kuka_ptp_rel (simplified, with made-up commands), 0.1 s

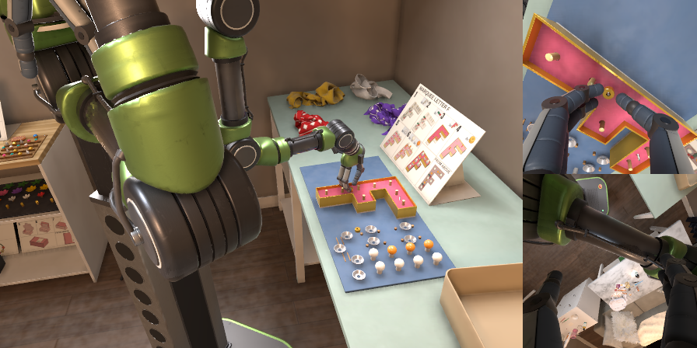R joints 29 79 128 20 115 -14, 234 -342 1600, 0 0 -100, 100 0 0, 126, tips 0 -75 146, 12 74 147, -12 74 147. L joints 53 -9 96 -10 -48 -164, 300 530 870, -1 -2 -100, 42 91 -3, 20, tips 0 17 145, 12 -16 147, -12 -23 149. Torso joints 791. Base. Camera 624 -627 1736, -42 71 -56, 89 45 -9

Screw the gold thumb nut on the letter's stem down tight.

L: PTP_REL {A1 -2.35, A2 -0.90, A3 1.30, A4 -1.75, A5 -0.87, A6 2.89}
L: GRIP(16.9)
L: SET_index({index_x 0.0, index_y 0.8, index_z 1.1})
L: SET_middle({middle_x 0.0, middle_y 3.3, middle_z -1.6})
